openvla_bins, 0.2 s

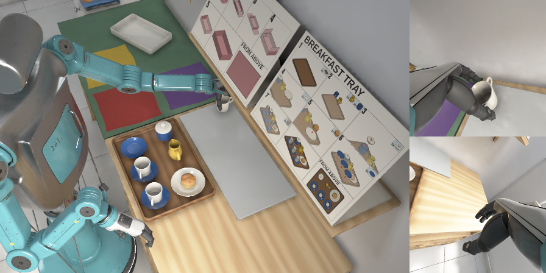R -213 314 1323, 1 64 77, 97 17 -16, 66, tips 15 6 124, 22 87 126, 4 87 126. L 77 -161 1849, 22 63 74, -26 77 -58, 84, tips 16 2 125, 21 -97 126, 4 -96 126. Base. Camera 1392, -1 -64 -77

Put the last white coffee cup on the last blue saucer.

128 128 128 128 128 128 176 128 128 128 128 128 128 128 128 128 128 129 130 128 128 128 222 128 128 128 128 128 128 128 128 128 128 128 128
